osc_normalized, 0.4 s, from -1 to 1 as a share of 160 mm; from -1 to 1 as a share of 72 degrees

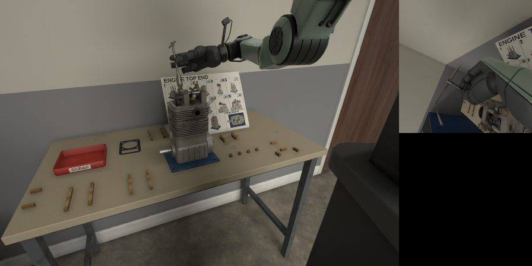R 521 358 1130, -78 63 -7, 61 73 -31, 2, tips 19 45 148, 31 65 150, 8 67 150, -13 52 67. Base. Camera -214 221 1218, 89 7 -45, 8 -100 -1

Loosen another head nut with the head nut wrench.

[-0.028, -0.007, 0.002, 0.054, 0.003, 0.120, 1.00, 0.000, 0.000, 0.000, 0.000, 0.000, 0.000, 0.000, 0.000, 0.000, 0.000, 0.000, 0.000, 0.000, 0.000, 0.000]
